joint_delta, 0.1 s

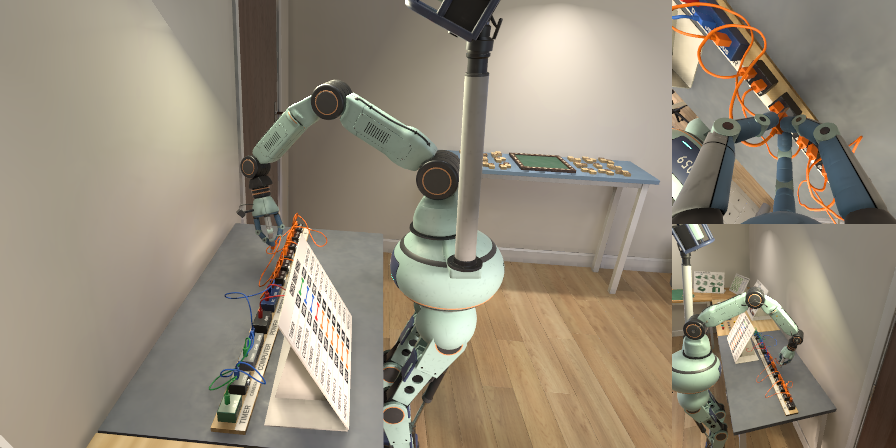R joints 14 51 84 16 61 48, 493 -67 112, -26 29 -92, 26 -90 -35, 7, tips 0 -16 145, 3 2 144, -13 9 145. Torso joints 313. Base. Camera 173 1377 843, 7 -91 -41, -99 -9 4

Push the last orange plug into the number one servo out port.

R466562390386647523493t500506497i498500500m507492496 B500500500
